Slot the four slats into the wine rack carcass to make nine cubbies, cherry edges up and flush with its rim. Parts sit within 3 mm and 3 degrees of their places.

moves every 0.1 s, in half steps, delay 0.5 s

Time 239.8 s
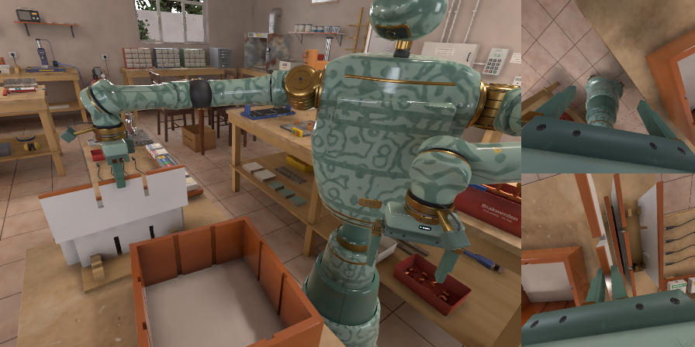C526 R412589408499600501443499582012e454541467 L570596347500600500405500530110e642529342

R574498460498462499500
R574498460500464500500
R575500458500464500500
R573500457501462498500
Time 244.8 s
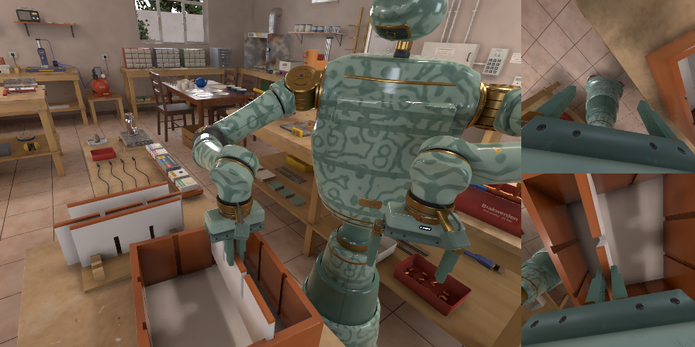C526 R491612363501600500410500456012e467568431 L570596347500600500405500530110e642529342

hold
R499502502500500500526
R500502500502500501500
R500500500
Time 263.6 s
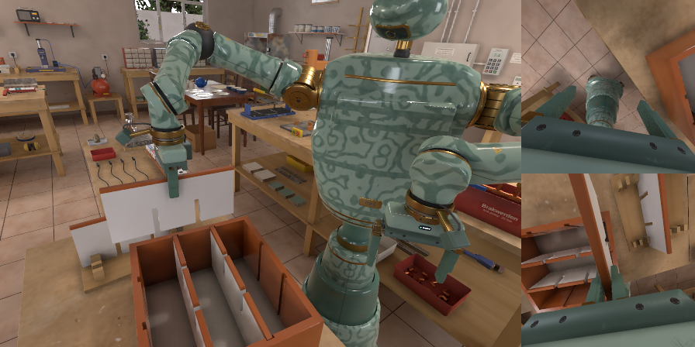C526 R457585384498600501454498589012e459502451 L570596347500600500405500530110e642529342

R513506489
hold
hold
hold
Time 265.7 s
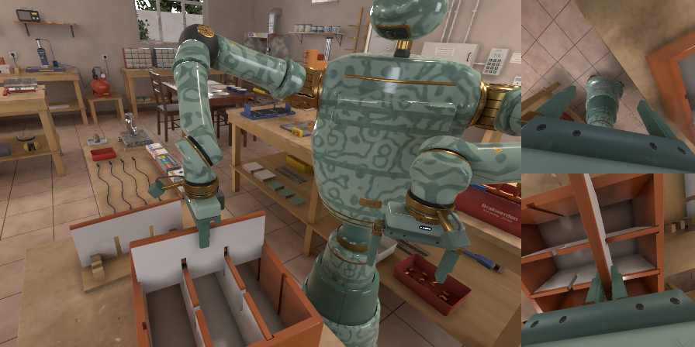C526 R471608371498600500457499590012e463509426 L570596347500600500405500530110e642529342

R501532498
R503532500
R503528500e506516482
R503524500e513504475
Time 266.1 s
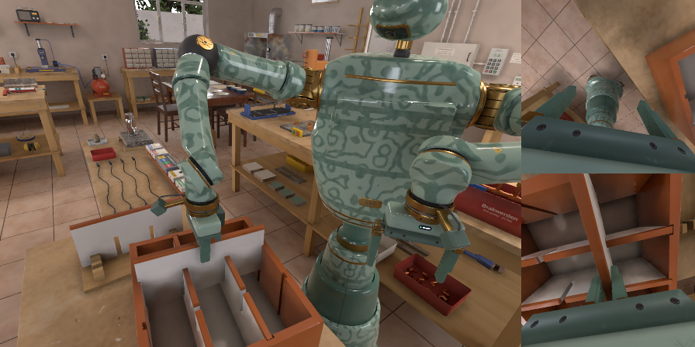C526 R471618371498600500457499590012e464514423 L570596347500600500405500530110e642529342

R503520500e517496473
R501514498e516498475
R501506498e509496487
hold
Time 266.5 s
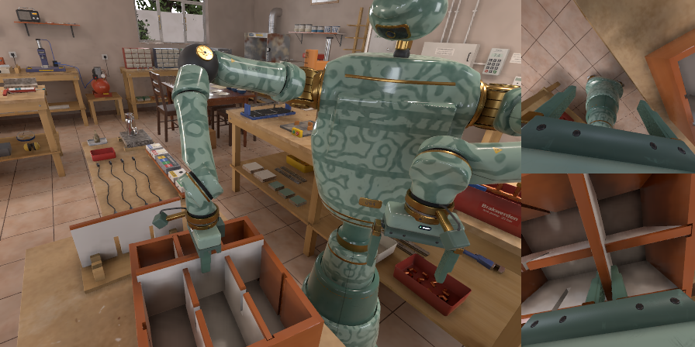C526 R471624371498600500457500590012e464517421 L570596347500600500405500530110e642529342

hold
hold
R500498500
hold
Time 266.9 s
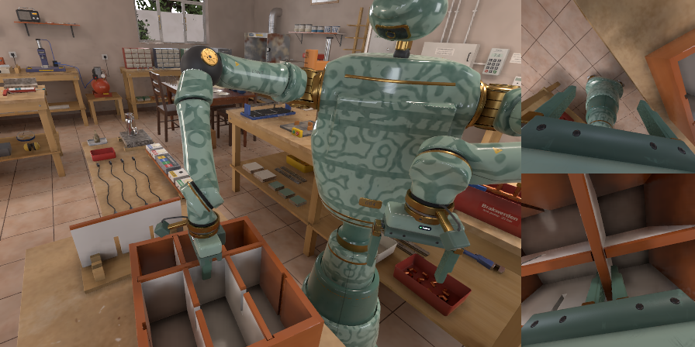C526 R471629371498600500457499590012e467517416 L570596347500600500405500530110e642529342

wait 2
R500500500500500500526
hold
R502500501
hold
R502492501
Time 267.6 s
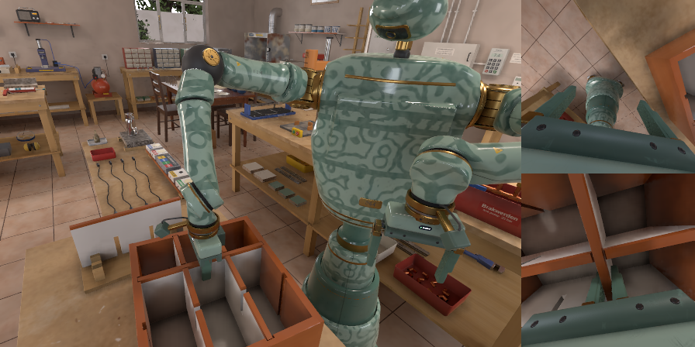C526 R471630371498600500457499590012e468517415 L570596347500600500405500530110e642529342

R502478501
R500458500
R500434500
R500416503
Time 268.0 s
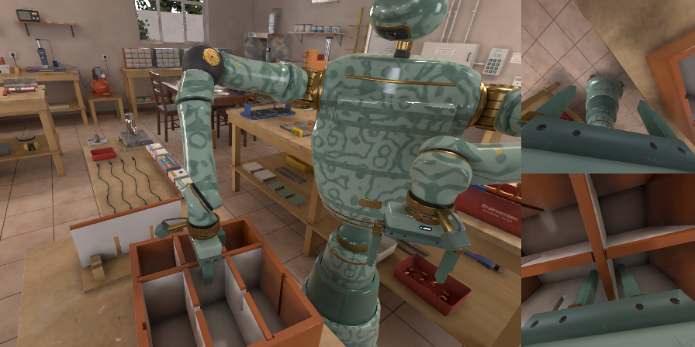C526 R471630371498600500457499590038e468517415 L570596347500600500405500530110e642529342

R502410504e494454542
R500420503e487474545
R499440502
R500462500
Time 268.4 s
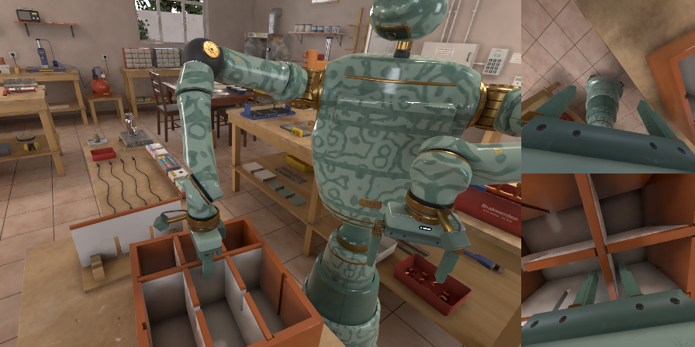C526 R471623371498600499457500590038e467513416 L570596347500600500405500530110e642529342

R500482500
hold
hold
hold
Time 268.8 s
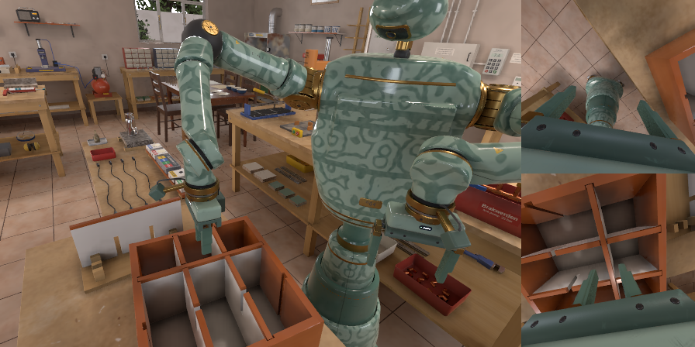C526 R471604371498600499457500590038e466503427 L570596347500600500405500530110e642529342

hold
R499498502
R486492502499500502500
R460476503496500505500
R427458509495500511500e483498547
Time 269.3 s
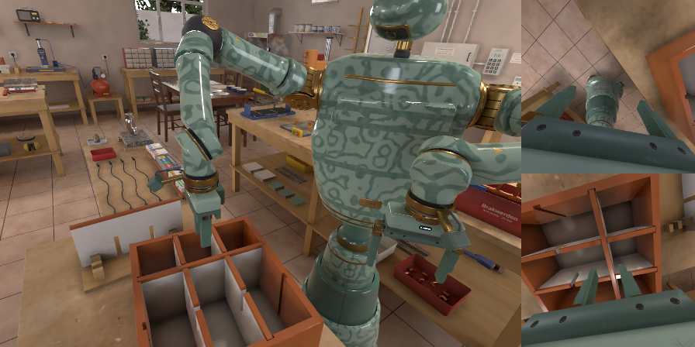C526 R471602371498600500457500590038e466502428 L570596347500600500405500530110e642529342

R397442519492502514500e475504568
R375432535492502514500e472510586
R363428556494504515500e472520599
R357434577495504516500e475536606
R362448595498504513500e477556602
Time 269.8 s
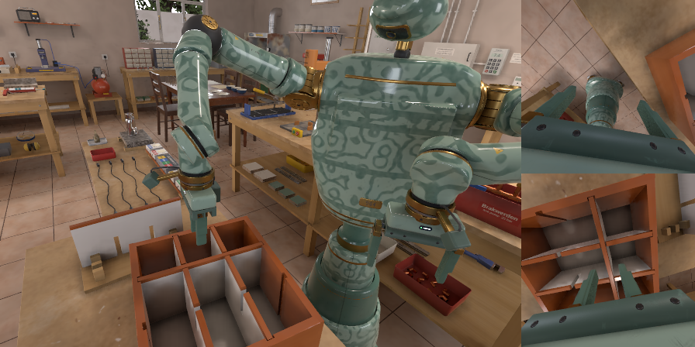C526 R467600371497600498457500590038e465502430 L570596347500600500405500530110e642529342

R377472608502504507500e483572594
R397500613506502502500e488590581
R422526604507498498500
R447548590508496493500
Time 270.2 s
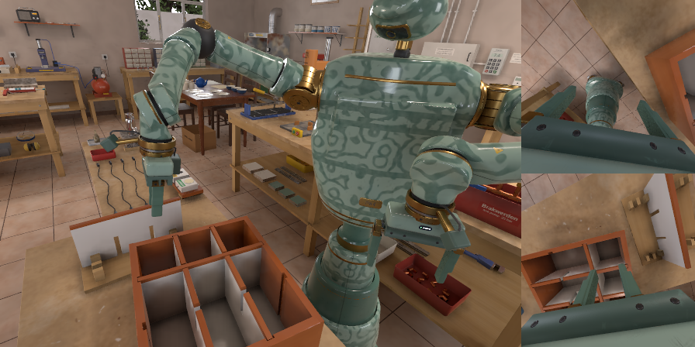C526 R438584380485599492459501591038e458507455 L570596347499600500405500530110e642529342

R472562569508490489500e503608517
R490568545509486487500e507592500
R504566525509484487500e506580482
R513556509507484488500e508572476
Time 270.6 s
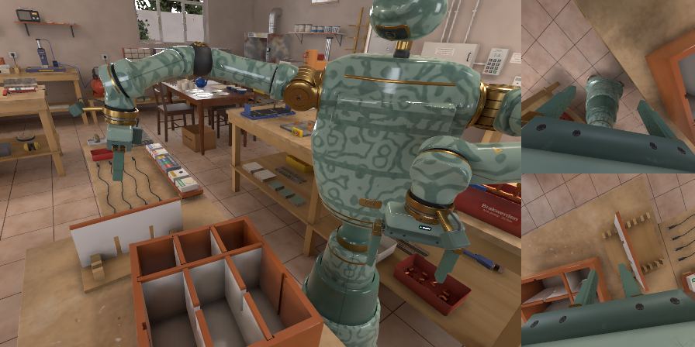C526 R415579400482598493460499592038e455520470 L570596347499600500405500530110e642529342

R513542499505486489500e508552476
R511528498505490494500e506532482
R507514498
R503504500500498500500
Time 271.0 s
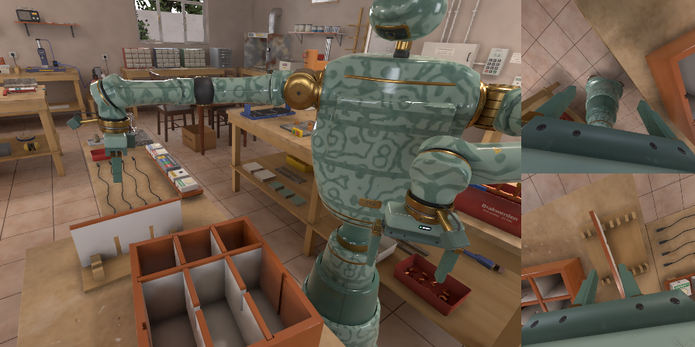C526 R408592415491599496453499588038e456543475 L570596347500600500405500530110e642529342

hold
hold
R500516500
R502534501
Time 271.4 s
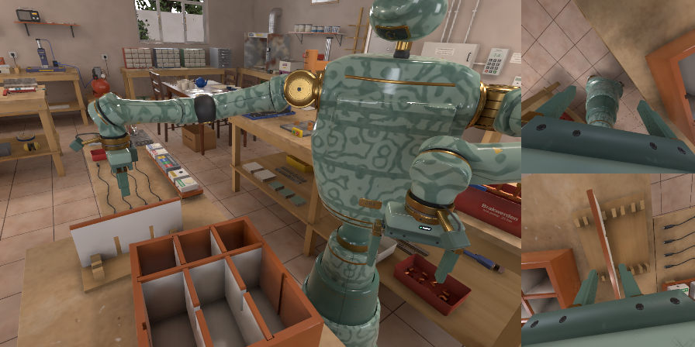C526 R410602415499600500444499583038e457555470 L570596347500600500405500530110e642529342

R502552501
R502568501
R502574501
R500572500
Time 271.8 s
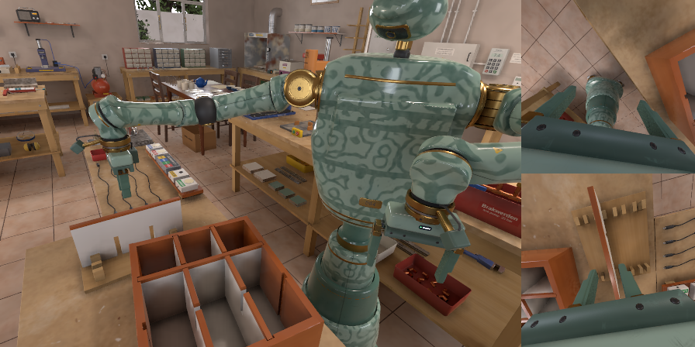C526 R410603415499600500443499582038e458556470 L570596347500600500405500530110e642529342

R500558500
R500540500e511526491
R502520501
hold
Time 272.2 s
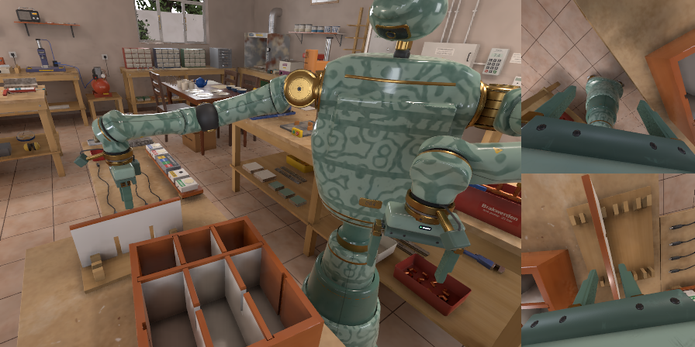C526 R411616415499600500443500582038e460564468 L570596347500600500405500530110e642529342

R500498500
R500498500500500500462
hold
hold
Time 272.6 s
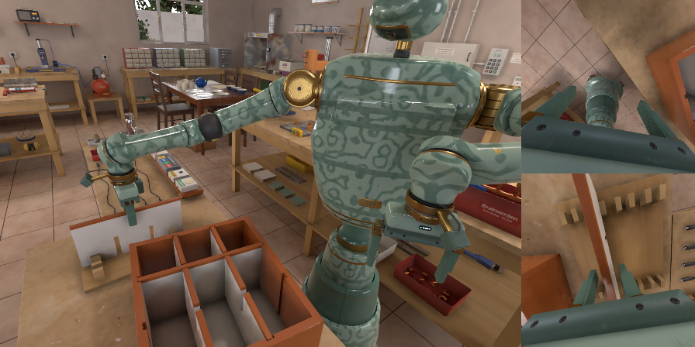C526 R411626415499600500443500582038e462569466 L570596347500600500405500530110e642529342

hold
hold
hold
R500482500
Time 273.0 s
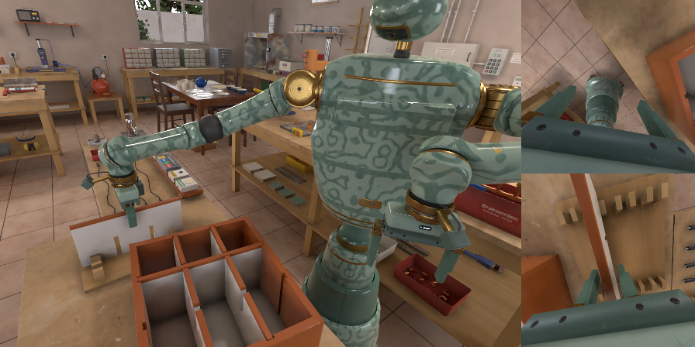C526 R411627415499600500443500582017e462569466 L570596347500600500405500530110e642529342

R500464500
R502442501
R503424502
R502406501
R501392498
R509386491e483436510
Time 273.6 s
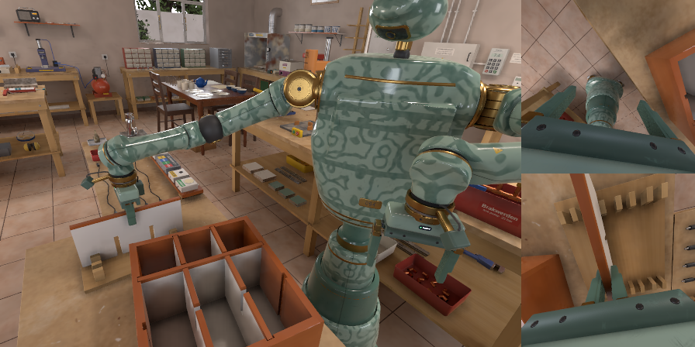C526 R411626415499600500443499582012e462569466 L570596347500600500405500530110e642529342

R521392481e486440505
R543412462500502500500e488450493
R561436443498504499500e491470481
R575464431498506499500e495496469
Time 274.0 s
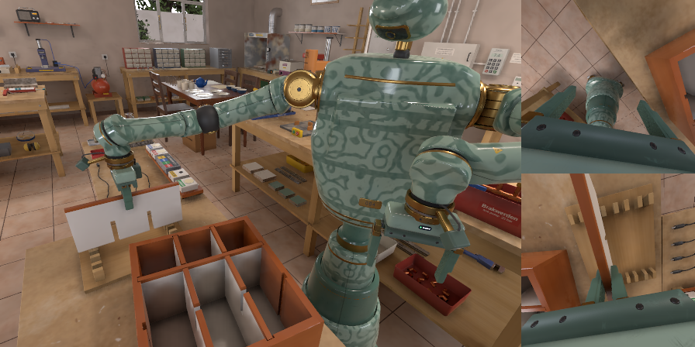C526 R411608415499600500443499582012e458557470 L570596347500600500405500530110e642529342

R583484424498506499500e499518457
R584496423498504499500
R583498420498504499500
R585498421500504500500
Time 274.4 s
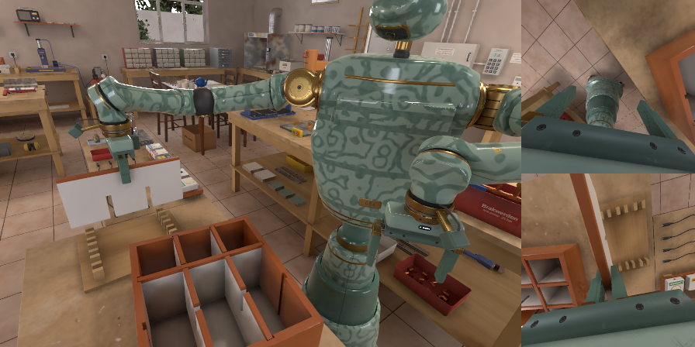C526 R416589411499600500444499583012e455548470 L570596347500600500405500530110e642529342

R584496423500504500500
R584496423498504499500
R581498423498506499500
R583498424498506499500
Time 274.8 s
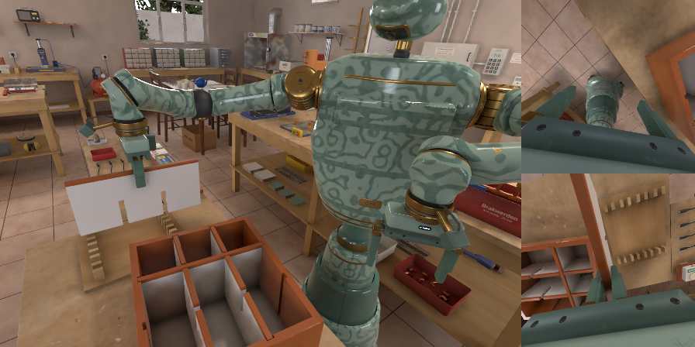C526 R434585393499600500448500585012e455551458 L570596347500600500405500530110e642529342

R583496424498504499500
R583496424498504499500
R581498426498504499500
R576500429500504500500
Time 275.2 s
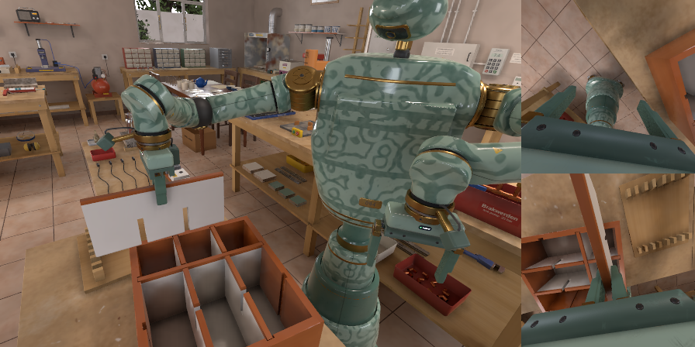C526 R450585378499600501450499587012e456552446 L570596347500600500405500530110e642529342

R569504436500504500500
R551510453
R530514475498502499500
R513510489
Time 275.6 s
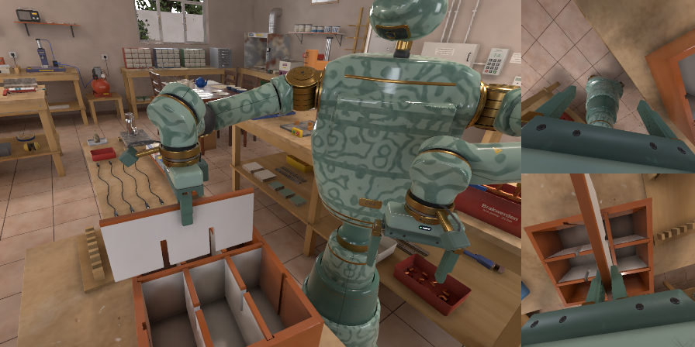C526 R468585361499600500454499589012e461552429 L570596347500600500405500530110e642529342

hold
hold
hold
hold
